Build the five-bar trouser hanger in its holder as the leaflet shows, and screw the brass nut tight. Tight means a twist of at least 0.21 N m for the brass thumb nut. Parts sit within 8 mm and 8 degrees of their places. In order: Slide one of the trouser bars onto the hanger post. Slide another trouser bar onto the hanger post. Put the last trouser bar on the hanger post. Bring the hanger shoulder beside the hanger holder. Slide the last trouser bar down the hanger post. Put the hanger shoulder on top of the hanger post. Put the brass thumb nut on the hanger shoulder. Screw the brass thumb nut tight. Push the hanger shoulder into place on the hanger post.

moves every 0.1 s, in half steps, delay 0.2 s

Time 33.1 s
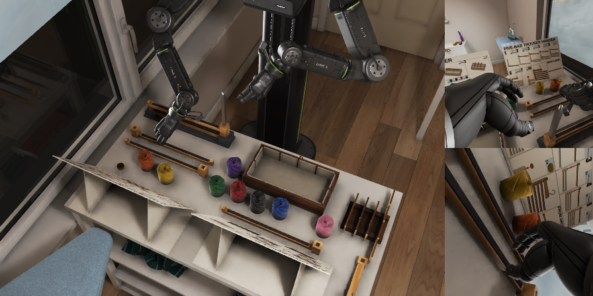C552 R436856538458588521454499411027t513520604i520560605m505559605r491534555l482533550e442764599 L514791533449582526546500589042t513488605i520433605m505433605r492467555l482467550e620779545

R502512501
R502524501
R504532501
R504532501
R501530503
R502526501
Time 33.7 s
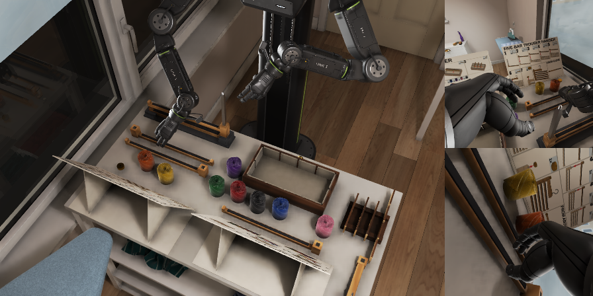C552 R436860538458588521454499411027t513520604i520560605m505559605r491534555l482533550e445767599 L514791533449582526546500589042t513488605i520433605m505433605r492467555l482467550e620779545

R501518503
hold
hold
hold
hold
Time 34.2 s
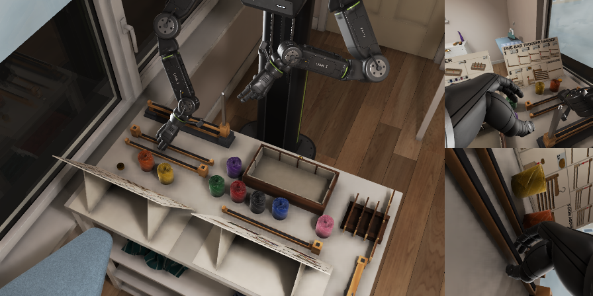C552 R436864538458588521454499411027t513520604i520560605m505559605r491534555l482533550e447769598 L514791533449582526546501589042t513488605i520433605m505433605r492467555l482467550e620779545

Rt500504500i500497500m500495500
hold
Rm500495500
Rt500503500i501496500m500495500
Rt500503500m500495500
Rm500495500
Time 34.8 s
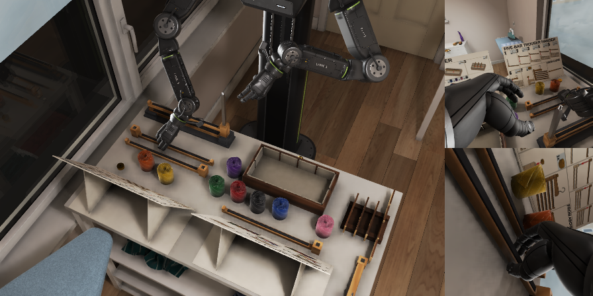C552 R436864538458588521454499411021t513523604i519559605m505554605r491534555l482533550e448769598 L514791532449582526546500589042t513488605i520433605m505433605r492467555l482467550e620779545

Rt500503501i500495500m500499500
R501502503t500498500m500500499
Ri500495500
Ri500494500
Ri500493499
Ri500492499 L499500502
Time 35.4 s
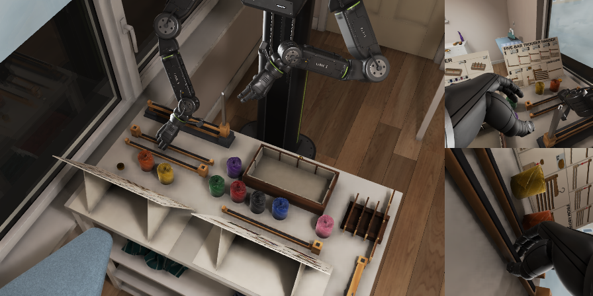C552 R436864537458588521454499411018t513523604i520555606m505551605r491534555l482533550e448769598 L514791533449582526546500589042t513488605i520433605m505433605r492467555l482467550e620779545

Ri500492499m500501500
hold
Ri500497499
Rt500507499i500496498m500497499l500500499
Rt501513497i499494497m500494498r500500498l500500498
Rt501517495i499492497m500493497
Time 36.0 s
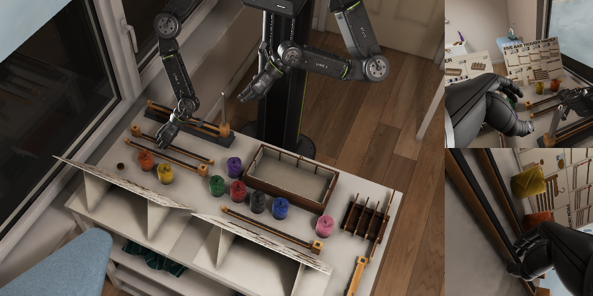C552 R436864537458588521454499411016t513522604i520549606m505552605r491534555l482533550e448769598 L514791532449582526546500589042t513488605i520433605m505433605r492467555l482467550e620779545

R500496504i499491497r500500497l501500498
R500484504i499490497m499494498l501501498
R499464502r500500498
R498436499500498500500t501509498i498493498m500496499r500500498l500500498e459458506
R491416496500484500500r500500498l500500498e444440513
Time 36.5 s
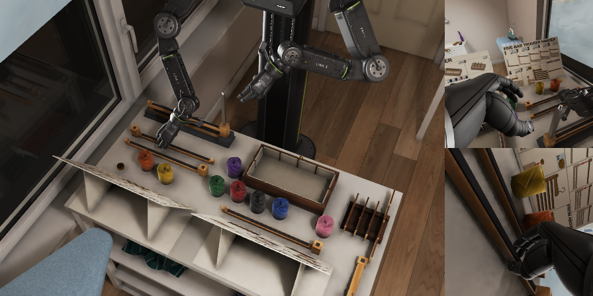C552 R436862538458588521454499411011t512525604i521548605m505550604r492534552l482534547e446768599 L514791532449582526546500589042t513488605i520433605m505433605r492467555l482467550e620779545

R481400488500464500500t502511497m500495498r500500498e431424525
R472400483500444500500t502514496i499492497r500500498l500500498e429418535
R471408480500432500500t502516495i499491497m499494497r500501498e435420542
R475422482500426500500l500501498e446426542
R480432486499424502500t502515495r500501499e455434539
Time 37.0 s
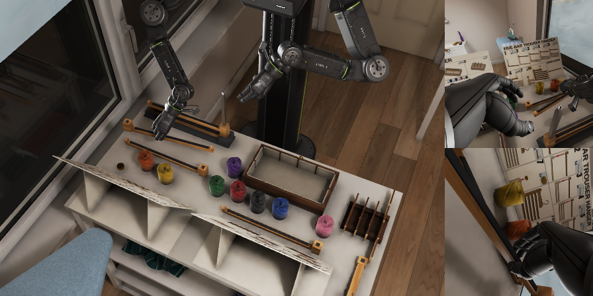C552 R432843534454588509479499402011t512525604i520548605m505549605r492534549l482534544e432753604 L514791533449582526546500589042t513488605i520433605m505433605r492467555l482467550e620779545

R486440491501424503500r500501499
R493446495500422504500
R501450498500422504500
R506452502500422504500
R512452509500422504500
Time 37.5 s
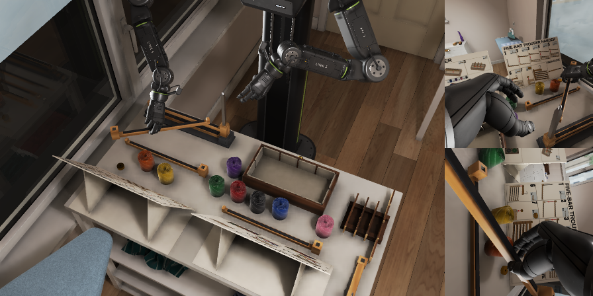C552 R429832531453587485529499404011t512525604i520548606m505549604r492535548l482535543e425741612 L514791533449582526546500589042t513488605i520433605m505433605r492467555l482467550e620779545

R517454513499422504500
R521454517498424506500
R526454521499424504500
R529454524499422504500
R532454527499422504500
